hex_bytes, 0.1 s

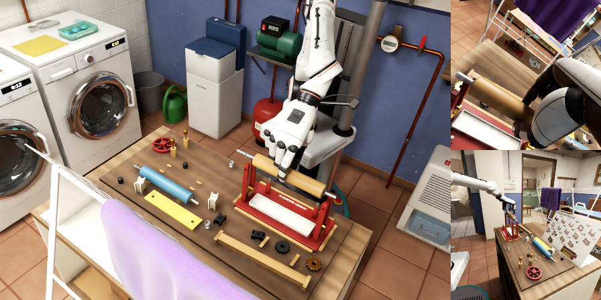R 190 696 749, -6 99 -8, -60 -10 -80, 19, tips 21 39 176, 22 94 178, 9 64 89, -14 61 80, -31 59 72. Base. Camera 909, 2 64 77, 100 -2 0

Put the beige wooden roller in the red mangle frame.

8077EB897800800800F99800800800800800800800800800800800800800800800800800800
